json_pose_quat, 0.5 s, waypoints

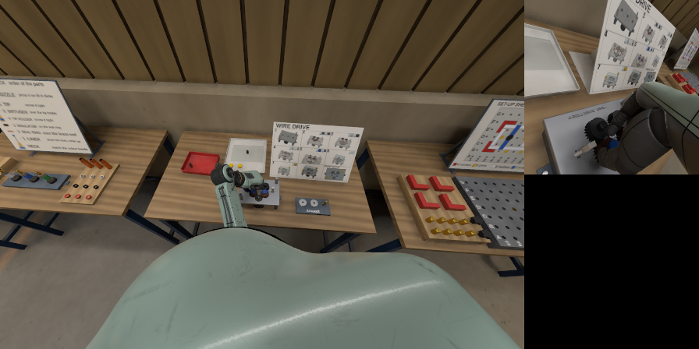R 511 -179 113, 0 0 -100, 8 -100 0, 11, tips 19 34 148, 21 75 149, 8 52 90, -13 48 79. Base. Head -26 56. Camera 95 -30 887, 50 -25 -83, -44 -90 0
{"arm": {"position": [0.511, -0.179, 0.113], "rotation": [0.001, 0.999, 0.040, -0.002], "gripper": 0.011, "thumb": [0.019, 0.034, 0.148], "index": [0.021, 0.075, 0.149], "middle": [0.008, 0.052, 0.090], "ring": [-0.013, 0.048, 0.079]}, "base": [0.000, 0.000, 0.000], "head": [-0.457, 0.979]}

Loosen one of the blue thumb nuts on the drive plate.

{"arm": {"position": [0.490, -0.192, 0.114], "rotation": [0.000, 0.999, 0.042, -0.001], "gripper": 0.004, "thumb": [0.018, 0.035, 0.148], "index": [0.020, 0.078, 0.150], "middle": [0.007, 0.052, 0.089]}, "base": [0.000, 0.000, 0.001], "head": [-0.455, 0.979]}
